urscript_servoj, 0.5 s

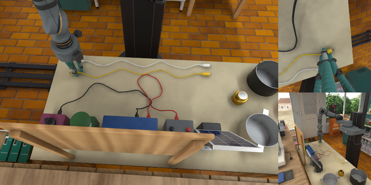R joints 57 -45 59 118 -54 3 7, 453 -206 16, 1 -4 -100, 56 -83 4, 19. Torso joints 870. Base. Camera 866 170 776, -43 -9 -90, -20 98 0
servoj([0.9964, -0.7915, 1.0383, 2.0580, -0.9423, 0.0497, 0.1195])
rq_move(216)
set_torso([0.870])
set_base([0.000, 0.000, 0.0000])

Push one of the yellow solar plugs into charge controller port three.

servoj([0.6461, -0.3908, 0.8502, 2.2430, -0.9554, 0.0479, -0.0679])
rq_move(255)
set_base([0.000, 0.000, 0.0001])
